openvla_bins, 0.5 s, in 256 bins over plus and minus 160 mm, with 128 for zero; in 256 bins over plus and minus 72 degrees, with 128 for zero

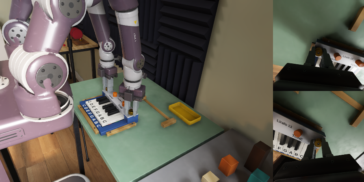R -21 85 811, -4 86 51, 94 20 -26, 23. L -141 -14 969, -5 86 50, 66 41 -63, 23. Base. Camera 541, 5 -86 -50

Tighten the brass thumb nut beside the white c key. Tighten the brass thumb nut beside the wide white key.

128 128 127 128 129 128 98 128 128 127 128 129 128 98 128 128 128
